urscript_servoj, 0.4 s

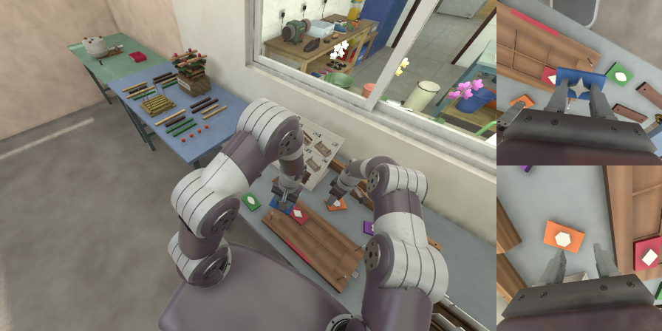R joints -9 61 12 66 1 41 -58, 556 -107 70, -1 1 -100, -92 39 1, 54. L joints -18 19 31 105 -1 24 16, 386 84 154, 1 0 -100, 5 100 0, 41. Torso joints 823. Base. Camera 10 36 835, 55 30 -78, 47 -88 0
servoj([-0.1606, 1.0653, 0.2117, 1.1605, 0.0133, 0.7126, -1.0147]) # right
rq_move(109) # right
servoj([-0.3158, 0.3401, 0.5466, 1.8371, -0.0152, 0.4123, 0.2844]) # left
rq_move(145) # left
set_torso([0.823])
set_base([0.000, 0.000, 0.0000])

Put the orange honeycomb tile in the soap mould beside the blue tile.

servoj([-0.1057, 1.2171, 0.1608, 1.0018, 0.0049, 0.7599, -1.0413]) # right
servoj([-0.4629, 0.5170, 0.6027, 1.7254, -0.0008, 0.2886, 0.1838]) # left
rq_move(172) # left
